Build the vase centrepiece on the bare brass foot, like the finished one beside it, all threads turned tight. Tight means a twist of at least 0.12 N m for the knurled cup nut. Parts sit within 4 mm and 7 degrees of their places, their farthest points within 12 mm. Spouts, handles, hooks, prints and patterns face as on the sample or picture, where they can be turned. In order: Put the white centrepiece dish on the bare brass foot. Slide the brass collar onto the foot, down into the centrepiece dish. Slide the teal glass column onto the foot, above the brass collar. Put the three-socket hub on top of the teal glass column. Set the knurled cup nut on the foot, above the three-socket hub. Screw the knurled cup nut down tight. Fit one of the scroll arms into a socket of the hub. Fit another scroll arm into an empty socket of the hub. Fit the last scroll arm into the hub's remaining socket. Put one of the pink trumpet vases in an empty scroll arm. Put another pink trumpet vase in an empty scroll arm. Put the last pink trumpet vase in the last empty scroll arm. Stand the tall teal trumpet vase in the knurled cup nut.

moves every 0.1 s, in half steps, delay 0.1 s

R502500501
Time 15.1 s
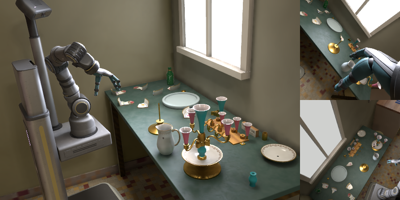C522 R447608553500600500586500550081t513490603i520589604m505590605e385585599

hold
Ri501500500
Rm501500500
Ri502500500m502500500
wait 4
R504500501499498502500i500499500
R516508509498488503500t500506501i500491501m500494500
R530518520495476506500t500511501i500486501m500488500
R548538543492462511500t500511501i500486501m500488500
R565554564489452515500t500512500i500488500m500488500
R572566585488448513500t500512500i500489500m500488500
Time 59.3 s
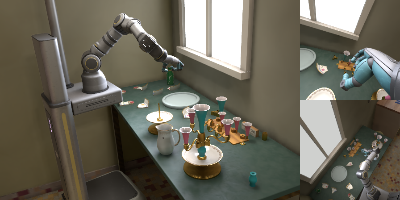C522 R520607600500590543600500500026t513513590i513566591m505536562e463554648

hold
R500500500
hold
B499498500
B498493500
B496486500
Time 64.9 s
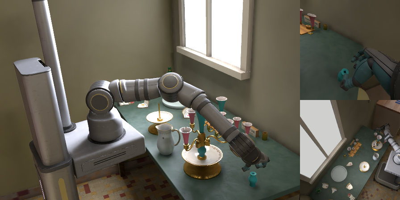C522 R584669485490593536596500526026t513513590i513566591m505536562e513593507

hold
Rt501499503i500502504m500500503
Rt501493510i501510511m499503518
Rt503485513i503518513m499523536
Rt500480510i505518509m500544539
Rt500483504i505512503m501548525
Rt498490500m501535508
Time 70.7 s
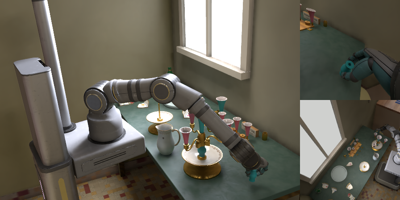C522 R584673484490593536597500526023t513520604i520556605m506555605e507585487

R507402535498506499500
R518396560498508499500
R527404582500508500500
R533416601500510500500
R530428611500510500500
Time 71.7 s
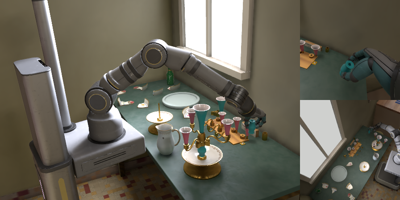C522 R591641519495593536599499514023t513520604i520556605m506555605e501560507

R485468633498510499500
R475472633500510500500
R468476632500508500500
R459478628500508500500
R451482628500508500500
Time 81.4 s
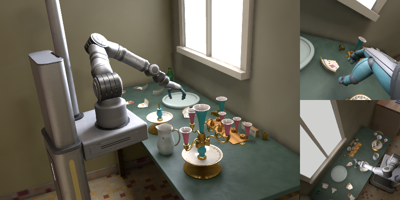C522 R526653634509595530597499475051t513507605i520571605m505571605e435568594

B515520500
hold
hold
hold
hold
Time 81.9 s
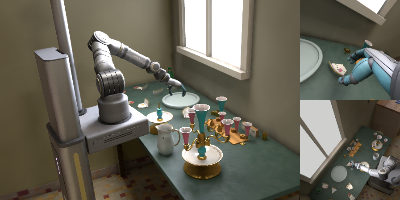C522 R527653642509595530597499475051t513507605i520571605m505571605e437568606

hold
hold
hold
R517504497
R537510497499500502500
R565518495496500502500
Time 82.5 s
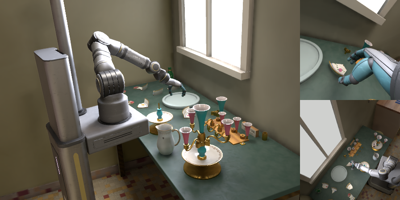C522 R527653642509595530597499475051t513507605i520571605m505571605e437568606

R585526495496500502500
R602532493496500502500
R610536491496500502500
R615538492494500501500
R615540492494500501500
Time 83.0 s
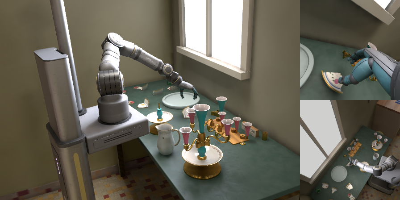C522 R546659641508596527597499475051t513507605i520571605m505571605e454572610

R614544494496500502500
R611546494495500504500
R604550494
R591552494494500501500
R565548495
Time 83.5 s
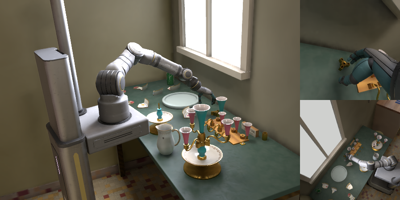C522 R568668640506597523597500475051t513507605i520571605m505571605e476586610

R540542497497498500500
R518526499
hold
R503502500500500500500
hold
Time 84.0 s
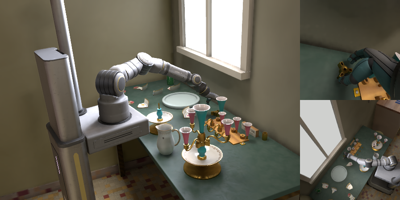C522 R579677640505598520597500475051t513507605i520571605m505571605e485597607

hold
R500516497
R500530497
R500538497
R501534498
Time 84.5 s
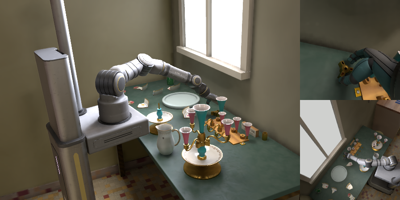C522 R579678640505598520597500475051t513507605i520571605m505571605e485599607

R501522498
hold
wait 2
Rt500503500i500497500m500497500
Rt500505500i500495500m500495500
Ri500495500m500495500
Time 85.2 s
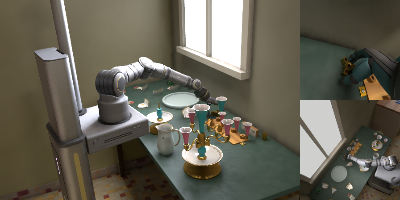C522 R579684639505598520597500475051t513507605i520571605m505571605e486602606

Rt500504500i500495500m500495500
Rt500504500i500495500m500495500
Rt500504500i500495500m500495500
Rt500504500i500495500m500495500
Rt500499500i499500500m500497500
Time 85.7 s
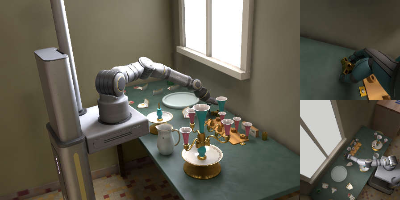C522 R579684639505598520597500475037t513513605i520563605m505563606e486602606

Rt500505499i500498500m500498499
Rt501511498i500496499m500496498
Rt501516497i500494499m500495498
R501488498t501514498
R501476498500502500500t501514497i499492498m499493498
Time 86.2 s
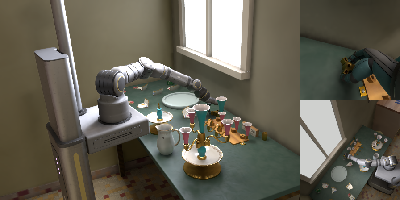C522 R579684639505598520597500475034t513515604i520562605m506562605e486602606

R500468500m499492498
R498470499
R498478499
hold
hold
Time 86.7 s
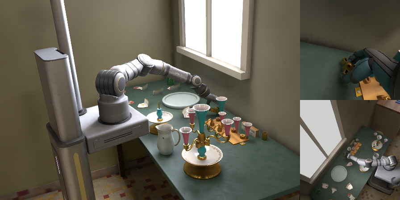C522 R579679639505598520597500474034t513515604i520561605m505561605e485599607

hold
R489480495500510500500
R474464488500520500500
R444446479500530500500
R419436468500536500500
R398432460498538499500e379452533
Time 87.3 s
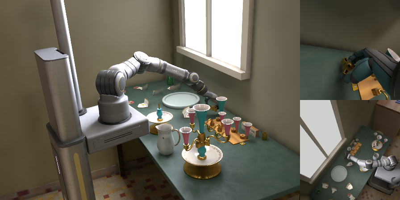C522 R575674638507598520594500466034t513515604i520561605m505561605e479595610

R387432458498538499500
R383436454498538499500
R380438455500538500500
R381442453499538502500
R378444453499536502500
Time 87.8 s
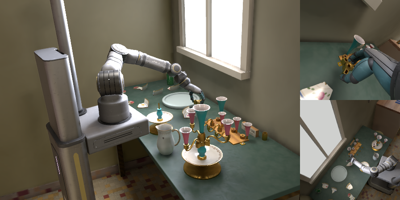C522 R554661630513598517582499443034t513515604i520561605m505561605e453584614

R379446452499536502500
R376448452499536502500
R376450452499538502500
R376454452499540502500e396496452
R378462453497542500500e406502449
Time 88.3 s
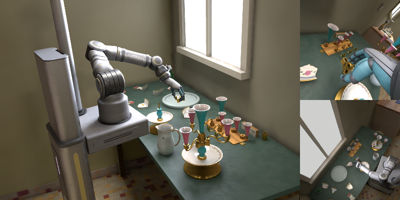C522 R525648619517598513562500422034t513515604i520561605m505561605e428578608

R386470456497544500500e419506451
R410486464497540500500
R437498474499534502500
R468506486499522502500
R486504495
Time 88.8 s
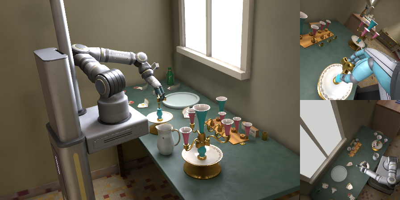C522 R502643610520598507536499407034t513515604i520561605m505561605e412579598

hold
hold
hold
R504506498
R504512498501502498500
R504514498
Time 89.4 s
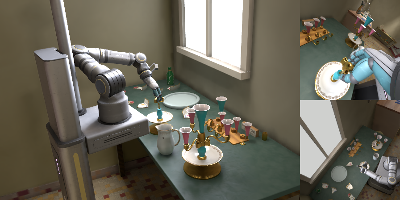C522 R500644610520598506532499405034t513515604i520561605m505561605e412579598

R501512498
R501510498
R501508498
hold
R503502500
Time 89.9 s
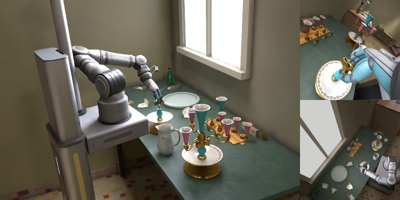C522 R501647609520598506531499405034t513515604i520561605m505561605e412581599

hold
Rt500515497i500494499
hold
R501500498
R501510498502498501500
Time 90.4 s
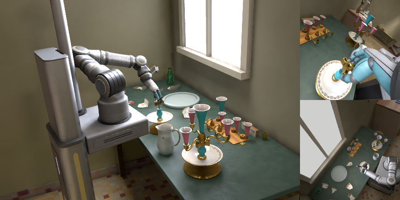C522 R501647610520598506531499405034t512515604i520561605m505561605e412581599

R501522498
R501530498
R501530498
R501524498
R501516498
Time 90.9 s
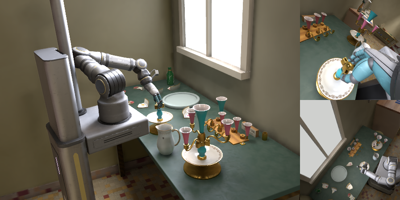C522 R501652610520598507532500405034t512515604i520561605m505561605e413582600

R501508498
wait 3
R503500500t501507499i500497500m500497499
Rt499500500i500499500m500499500
Rt500499500i500501500m500501500
Rt500499500i500502500m500502500
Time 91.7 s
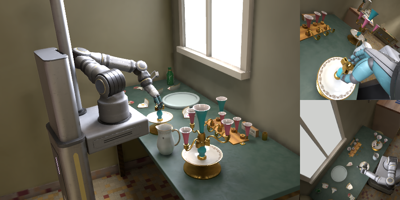C522 R501654609520598507532500405035t512514604i520561605m505562605e413583600

Rt500499500i500503500m500503500
R501500498t500498500i500503500m500503500
Rt500493500i500507500m500508500
Rt501495500i500507500
hold
hold
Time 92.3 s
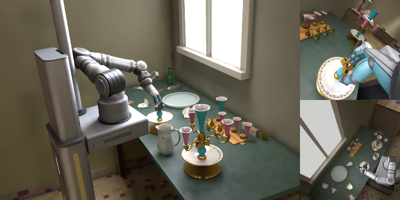C522 R501654609520598507532500405046t512509604i520567605m505568605e413583600

hold
hold
R501490498
R503474500
R514460498500494500500
R534454495500486500500
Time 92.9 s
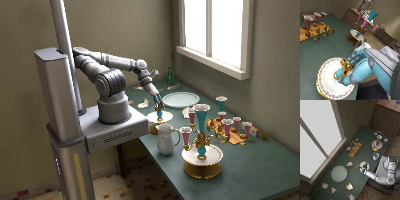C522 R501652610520598507532500405051t513507604i520571605m505571605e413582600

R563464489500476497500
R595480485501470496500
R616498483501468496500
R628510484502468497500
R632518482504470495500e597490543
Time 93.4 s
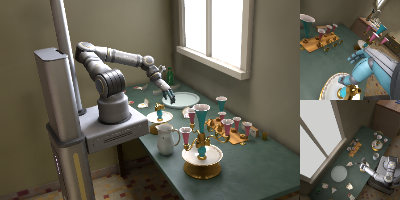C522 R517647608520597511549500413051t513507604i520571605m505571605e419578603

R633522480504470495500e606490538
R633524480504470495500
R630526481502472497500
R627526481504472495500
R623526483504472495500
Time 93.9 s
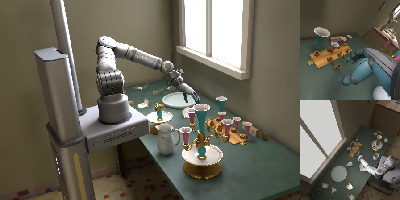C522 R545652604519597517567500426051t513507604i520571605m505571605e443575611

R608524484505474496500
R585518488504478498500
R556510491504484498500
R530504497
hold
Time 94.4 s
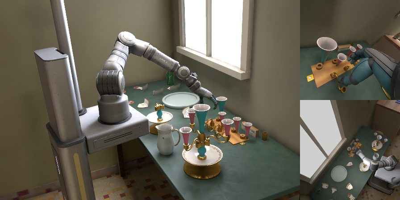C522 R564656602517596522578500438051t513507604i520571605m505571605e467571608

R503500500
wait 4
R498502499
hold
hold
hold
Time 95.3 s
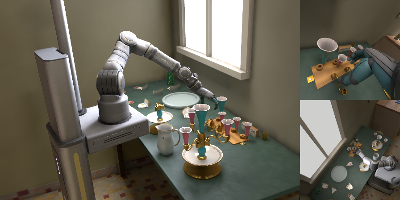C522 R565656602517596522579500438051t513507604i520571605m505571605e468570607

B500499500
B499491500
B498477500
B496462500
B495451500
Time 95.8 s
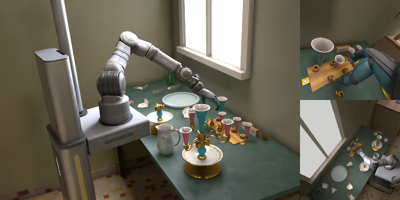C522 R567656597517596522579500438051t513507604i520571605m505571605e470570603

B495445500
B495447500
B496454500
B497467500
B498483500
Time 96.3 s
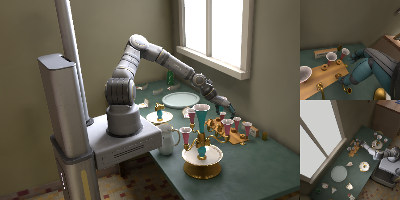C522 R579656572517596523579500438051t513507604i520571605m505571605e481570579

hold
hold
hold
hold
R511484495500494500500
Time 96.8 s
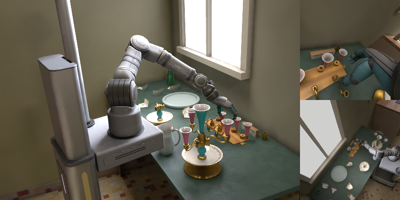C522 R579656570517596522579500438051t513507604i520571605m505571605e483570575

R525470496501490498500
R556458491503482500500
R584458487504478498500
R609466483504474498500
R620478481504472498500
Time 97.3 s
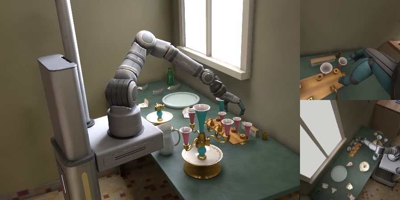C522 R587651569515596525584501445051t513507604i520571605m505571605e490565570

R626500480504472498500
R623522481505472496500
R612552482505474496500
R595576485505476496500
R570596489504482498500
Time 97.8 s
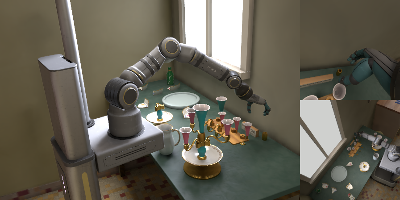C522 R615654566511595530594500465051t513507604i520571605m505571605e514570554

R546602491504486498500
R525590496503490500500
R511570498503494500500
R503542500
hold
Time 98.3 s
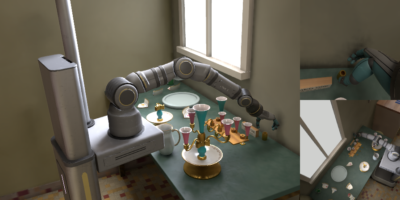C522 R623672564508594533597500474051t513507604i520571605m505571605e526587544

hold
hold
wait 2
R499498502
R500498503
hold
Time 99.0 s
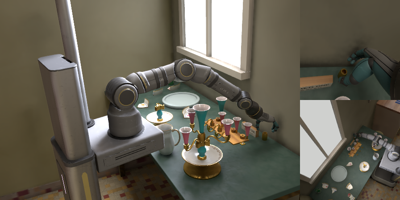C522 R623673564509594533597500474051t513507604i520571605m505571605e527589544

hold
hold
R498512499500498500500t500504500i500497500m500497500
R498524499t500506500i500495500m500495500
R498536499t500506500i500495500m500495500
R498538499t500505500i500495500m500495500
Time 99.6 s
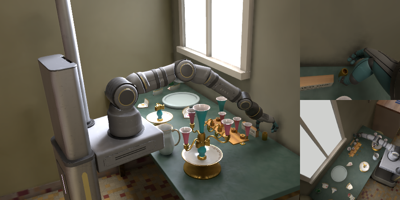C522 R623675565508594533597500475047t513510604i520569605m505569605e527590543

R500532500t500501500i500499500m500499500
R500524500t500505500i500497500m500497500
R500514500t500499500i501500500m500499500
Rt500505500i500497500m500497500
Rt499500500i500499500m500499500
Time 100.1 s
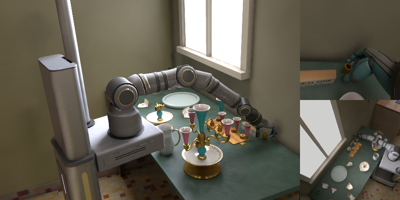C522 R623681565508594533597500475037t513515604i520564605m505564605e528596543

Rt500505500i499498500m500498500
Rt500499500i500500501m500501500
Rt500502500i500498500m500497500
Rt500504500i500495500m500495500
Ri500493500
Rt500504500m500495500
Rt500504500i500494500m500495500
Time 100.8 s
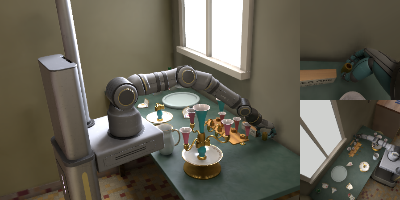C522 R623682565508594533597500475027t513520604i520559606m505559605e528596543

Rt500504500i500493500m500495500
Rt500504500i500493500m500495500
Rt500499500i500498500m500497500
Rt500505499i499497499m500498499
Rt501511497i499496498m500497498
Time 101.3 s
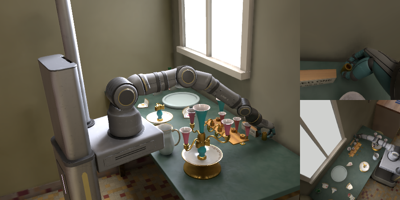C522 R623682565508594533597500475018t513522605i520552606m505554606e528596543

R500498500t501516495i499494497m500495497
R500488500t501514496
R500476500t501514496i499492498m500493498
R500468500498500499500
R500468500
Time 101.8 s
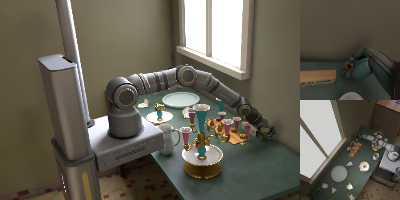C522 R623680565508594533597500475016t513524604i520552605m506553605e528594543

R498478499m499493497
hold
hold
hold
R500476500500496500500
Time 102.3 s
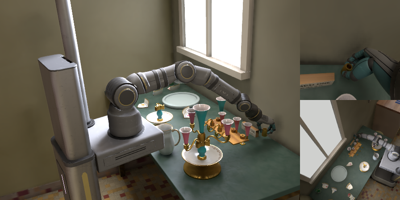C522 R623676565509594533597500475016t513524604i520551606m505553605e527591544

R496454499500490500500
R483422503500482500500
R467404508500472500500
R444396516500462500500
R425400522500456500500
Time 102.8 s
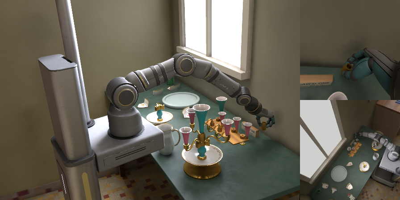C522 R620666565506594533599500484016t513524604i520551606m505553605e526580540

R404410529500450500500
R392422533500448500500
R384438534500446500500
R380450536500446500500
R377460537500446500500
